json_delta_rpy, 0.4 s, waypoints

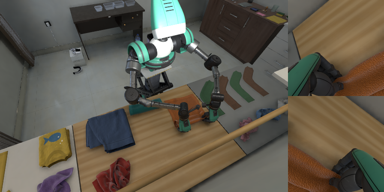R 554 -117 821, -32 15 -93, 93 -16 -34, 4, tips 14 34 125, 21 54 126, 1 52 127, -13 48 123, -28 49 109. L 589 58 823, -35 -4 -94, -93 16 34, 4, tips 15 -32 126, 22 -51 126, 1 -50 126, -13 -48 122, -27 -49 109. Base. Camera 767 -583 1738, -52 31 -80, 51 86 1

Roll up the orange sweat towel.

{"right": {"position": {"x": 16.3, "y": -3.4, "z": 0.0}, "rotation": {"roll": -0.8, "pitch": -3.1, "yaw": 0.0}, "grip": 0.00, "thumb": {"thumb_x": 5.6, "thumb_y": 40.1, "thumb_z": -19.1}, "index": {"index_x": -1.6, "index_y": -21.9, "index_z": -10.5}, "middle": {"middle_x": 3.4, "middle_y": -12.6, "middle_z": -6.5}, "ring": {"ring_x": 0.3, "ring_y": -0.5, "ring_z": -0.6}, "little": {"little_x": 0.1, "little_y": 0.0, "little_z": 0.0}}, "left": {"position": {"x": 17.0, "y": -1.9, "z": 0.3}, "rotation": {"roll": -0.4, "pitch": -2.9, "yaw": 0.0}, "grip": 0.00, "thumb": {"thumb_x": 4.7, "thumb_y": -41.7, "thumb_z": -19.2}, "index": {"index_x": -4.0, "index_y": 23.0, "index_z": -11.1}, "middle": {"middle_x": 3.1, "middle_y": 11.3, "middle_z": -6.2}, "ring": {"ring_x": 0.3, "ring_y": 1.2, "ring_z": -0.6}, "little": {"little_x": 0.4, "little_y": -0.2, "little_z": -0.1}}}
